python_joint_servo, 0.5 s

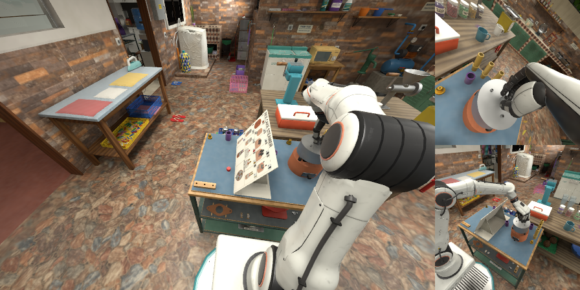R joints 15 17 91 -62 74 62, 617 -280 231, -2 -3 -100, 13 -99 3, 8, tips 21 50 176, 34 81 178, 8 77 178, -14 61 80, -31 59 72. Torso joints 420. Base. Camera 22 166 730, 70 9 -71, 13 -99 0
arm.servo_j([0.267, 0.294, 1.588, -1.074, 1.299, 1.085])
arm.gripper.move(0.008)
arm.move_thumb(0.021, 0.050, 0.176)
arm.move_index(0.034, 0.081, 0.178)
arm.move_middle(0.008, 0.077, 0.178)
arm.move_ring(-0.014, 0.061, 0.080)
arm.move_little(-0.031, 0.059, 0.072)
torso.move(0.420)
base.move(0.000, 0.000, 0.000)

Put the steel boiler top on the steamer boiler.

arm.servo_j([0.267, 0.292, 1.588, -1.073, 1.301, 1.083])
arm.gripper.move(0.032)
arm.move_thumb(0.021, 0.038, 0.176)
arm.move_index(0.034, 0.095, 0.178)
arm.move_middle(0.008, 0.096, 0.178)
arm.move_ring(-0.014, 0.060, 0.085)
arm.move_little(-0.031, 0.057, 0.076)
